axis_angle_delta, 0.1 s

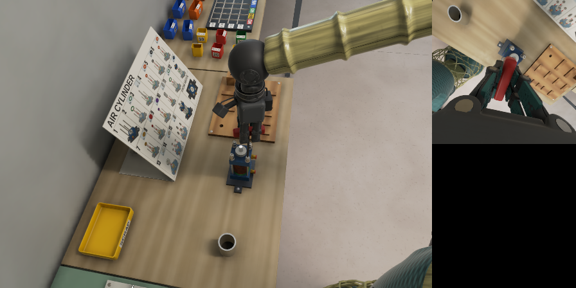R 616 -163 253, -1 0 -100, 60 -80 -1, 16. Base. Camera 403 276 921, 33 -46 -83, -86 -51 -7

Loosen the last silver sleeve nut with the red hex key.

position: 0.0 0.0 -0.4; rotation: 0.25 -0.04 0.97 0.2; gripper: 0.0
base: 0.0 0.0 0.0
